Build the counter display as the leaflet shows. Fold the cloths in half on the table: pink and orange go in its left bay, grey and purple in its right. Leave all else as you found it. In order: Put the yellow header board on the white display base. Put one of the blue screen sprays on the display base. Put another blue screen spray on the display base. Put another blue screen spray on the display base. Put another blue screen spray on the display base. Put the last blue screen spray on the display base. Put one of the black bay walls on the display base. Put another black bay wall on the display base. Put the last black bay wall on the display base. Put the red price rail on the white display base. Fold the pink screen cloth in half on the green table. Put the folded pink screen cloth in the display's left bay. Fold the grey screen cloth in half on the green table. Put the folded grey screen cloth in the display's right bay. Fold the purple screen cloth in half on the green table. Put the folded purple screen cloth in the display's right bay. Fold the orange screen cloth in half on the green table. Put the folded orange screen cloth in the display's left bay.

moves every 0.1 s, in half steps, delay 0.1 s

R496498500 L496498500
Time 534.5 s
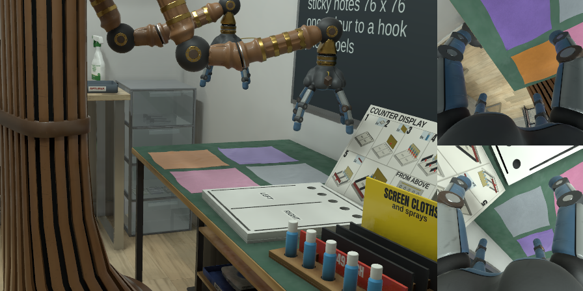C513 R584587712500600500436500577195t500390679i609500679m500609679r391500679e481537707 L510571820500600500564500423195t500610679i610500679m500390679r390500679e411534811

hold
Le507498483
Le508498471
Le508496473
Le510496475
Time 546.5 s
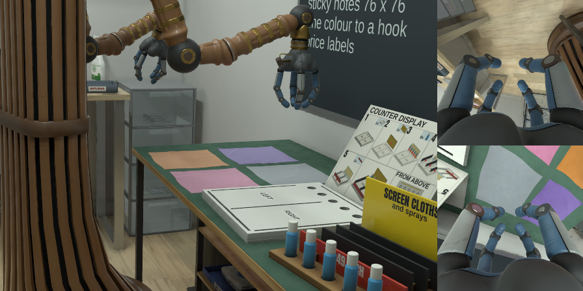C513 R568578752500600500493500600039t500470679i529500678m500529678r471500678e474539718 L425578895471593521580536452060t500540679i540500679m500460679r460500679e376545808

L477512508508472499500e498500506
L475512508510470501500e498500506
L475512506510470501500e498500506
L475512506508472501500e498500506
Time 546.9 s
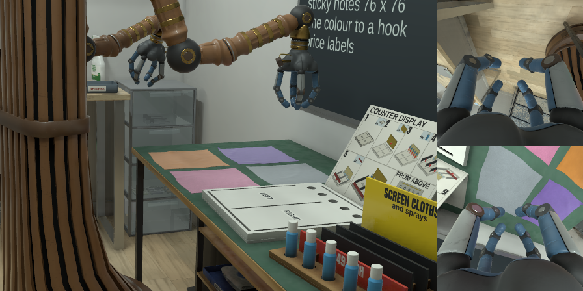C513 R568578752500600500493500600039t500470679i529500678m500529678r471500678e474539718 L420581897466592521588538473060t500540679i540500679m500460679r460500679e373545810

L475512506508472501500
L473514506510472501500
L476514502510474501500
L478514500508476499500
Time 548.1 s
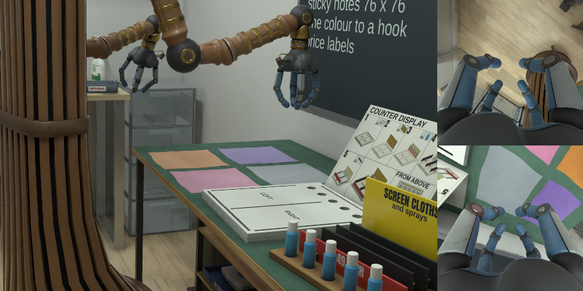C513 R568578752500600500493500600039t500470679i529500678m500529678r471500678e474539718 L413589897470594515595527516060t500540679i540500679m500460679r460500679e365545812

L503508488497488486500
L505508484497486484500
L505510480497486482500
L505508480497488484500
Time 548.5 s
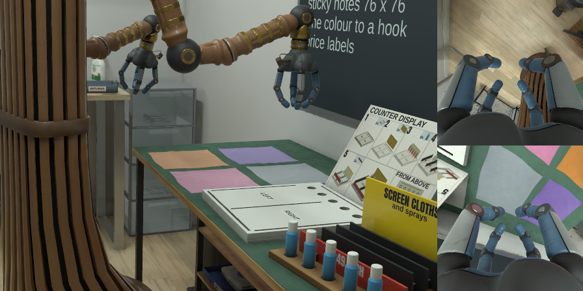C513 R568578752500600500494500600039t500470679i529500678m500529678r471500678e474539719 L414591895476596512595521522060t500540679i540500679m500460679r460500679e363546810

L505504484497490488500
L505504488497492490500e505500492
L505504488497492492500
L505504486495492490500
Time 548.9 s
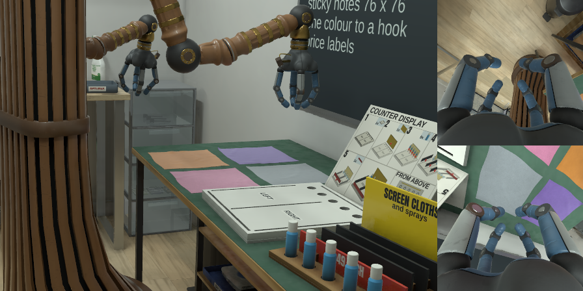C513 R568578752500600500494500600039t500470679i529500678m500529678r471500678e474539719 L415592891484598509595513529060t500540679i540500679m500460679r460500679e361546808

L505504486497494490500
L505502486497494492500
L505502488497492492500
L505502490497494492500
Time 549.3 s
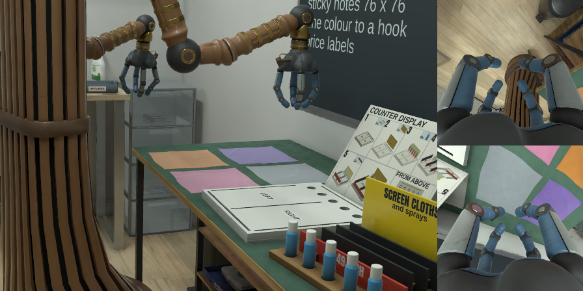C513 R568578752500600500493500600039t500470679i529500678m500529678r471500678e474539719 L417593888490599505594508534060t500540679i540500679m500460679r460500679e360546806

L505502488496494494500e505498492
L505500488498494494500e507498492
L505500490498494494500
L505500490498496494500
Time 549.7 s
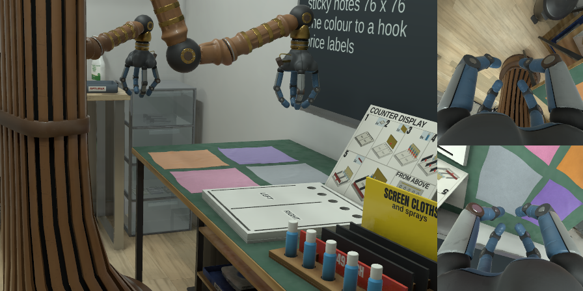C513 R568578752500600500493500600039t500470679i529500678m500529678r471500678e474539719 L419594886495600503592504538060t500540679i540500679m500460679r460500679e359546804

L503500492498498496500
L502500494498498496500
L502498494498496496500
L500498494498496496500
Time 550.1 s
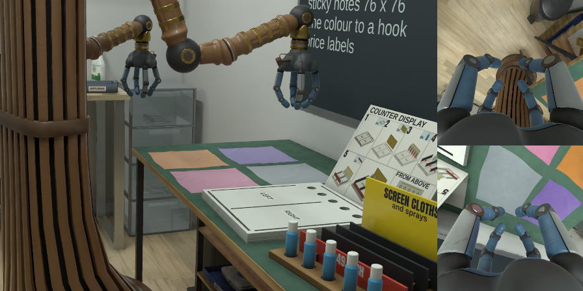C513 R568578752500600500493500600039t500470679i529500678m500529678r471500678e474539719 L420594884498600501592501540060t500540679i540500679m500460679r460500679e359546803

L500500496498498498500
L500500498
L500500498
L500498498500500498500
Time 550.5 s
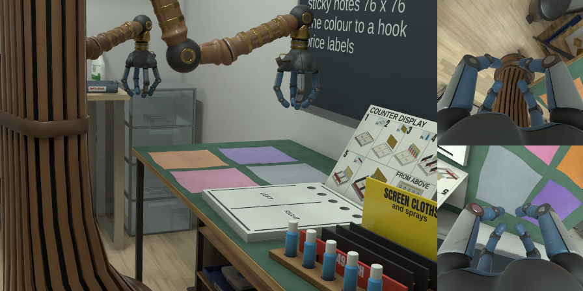C513 R568578752500600500494500600039t500470679i529500678m500529678r471500678e474539719 L421594884499600500591501541060t500540679i540500679m500460679r460500679e359546803

L498498498
hold
hold
L498500500
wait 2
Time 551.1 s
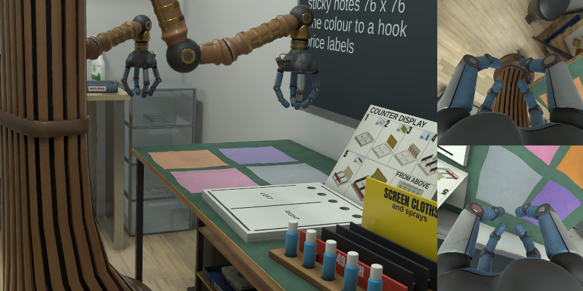C513 R568578752500600500493500600039t500470679i529500678m500529678r471500678e474539719 L421594883500600500591500541060t500540679i540500679m500460679r460500679e358546803

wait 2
B500499500
B499495498
B498488496
B496481494
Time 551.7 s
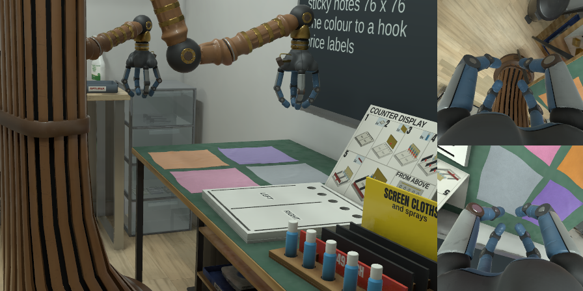C513 R568578750501600499494501600039t500470679i529500678m500529678r471500678e474539718 L422594882500600500591500541060t500540679i540500679m500460679r460500679e359546802

L503496492 B495475492
B494470489
B492464487
B491459486
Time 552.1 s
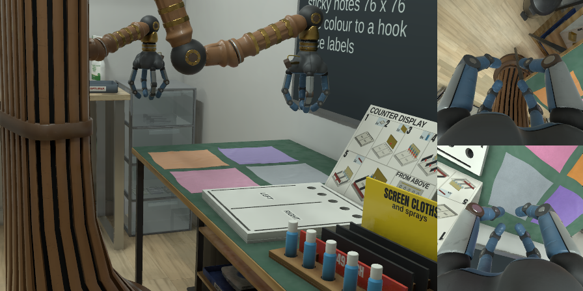C513 R574578734500600499497501600039t500470679i529500678m500529678r471500678e479539706 L432594870500600500592500538060t500540679i540500679m500460679r460500679e365546793

B490454485
B490450483
B489446481
B488443480
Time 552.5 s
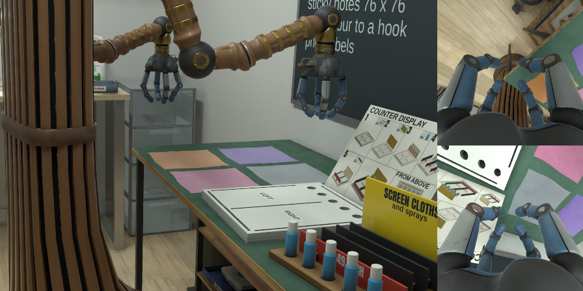C513 R583578705500600499502501600039t500470679i529500678m500529678r471500678e486539683 L448594848500600500594500534060t500540679i540500679m500460679r460500679e377546776

B487440480
B487439479
B486437478
B486436478
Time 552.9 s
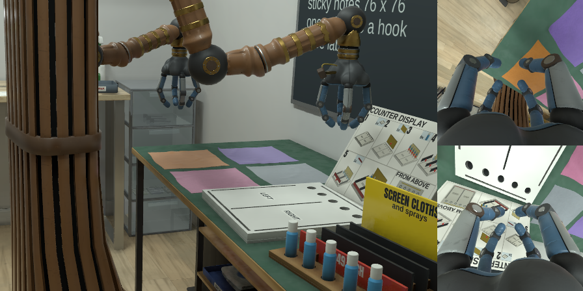C513 R593578667500600500508500600039t500470679i529500678m500529678r471500678e494539653 L467594819500600500596500528060t500540679i540500679m500460679r460500679e391546752

B486437479
B487438479
B487439479
B487441479
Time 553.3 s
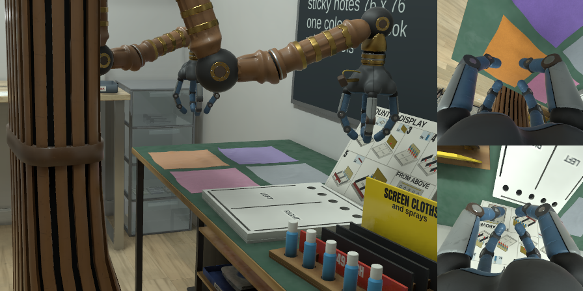C513 R600578628500600500515500599039t500470679i529500678m500529678r471500678e500539620 L485594787500600500598500521060t500540679i540500679m500460679r460500679e404546725

B488443480
R496498502500500500500 B489446482
B489450483
B490455484
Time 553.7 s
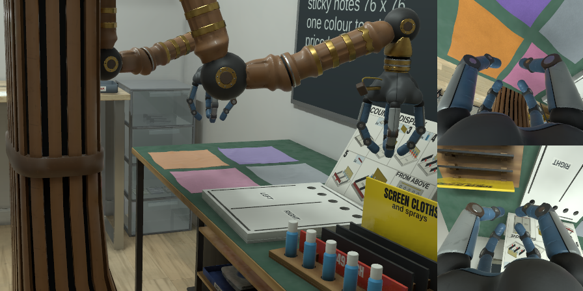C513 R604579592500600500521500598039t500470679i529500678m500529678r471500678e505539589 L499594758500600500599500515060t500540679i540500679m500460679r460500679e415546701

B492460486
B493465488
R498496504 B494471490
B495477492
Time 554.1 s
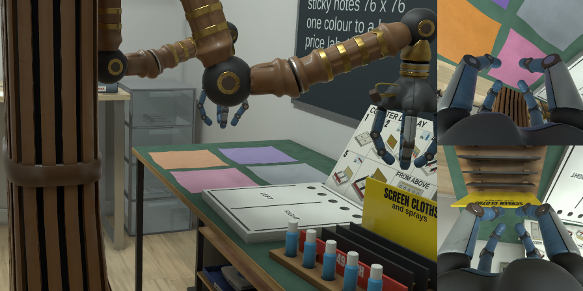C513 R606578568500600500525500597039t500470679i529500678m500529678r471500678e506539567 L507594738500600500599500511060t500540679i540500679m500460679r460500679e422546683

B497483494
B498489496
hold
hold
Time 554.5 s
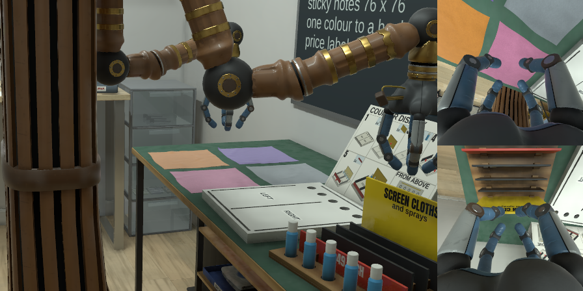C513 R606578558500600500526500596039t500470679i529500678m500529678r471500678e507539558 L510594730500600501600500510060t500540679i540500679m500460679r460500679e425546675

hold
hold
hold
hold
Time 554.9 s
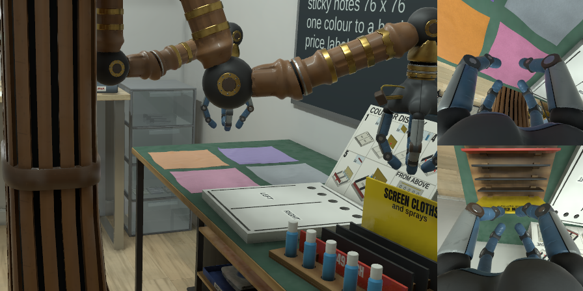C513 R606578559500600500526500596039t500470679i529500678m500529678r471500678e507539558 L510594731500600500600500510060t500540679i540500679m500460679r460500679e424546675

R500506500
R502512506
R505520510
R507528511
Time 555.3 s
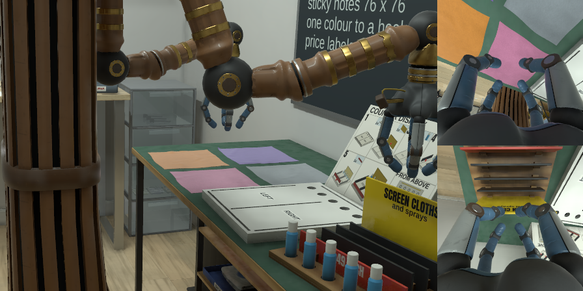C513 R607581560500600500526500596039t500470679i529500678m500529678r471500678e507539558 L510594730500600500600500510060t500540679i540500679m500460679r460500679e424546675

R509536511
R507542511
R505546508
R502546504
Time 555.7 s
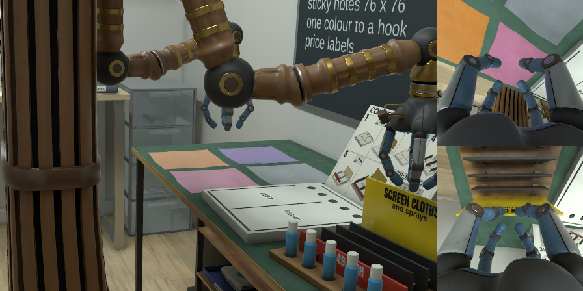C513 R609589562499600500526500597039t500470679i529500678m500529678r471500678e507539558 L510594731500600500600500510060t500540679i540500679m500460679r460500679e424546675

R500540502
R498532502
R498524500
R496516500
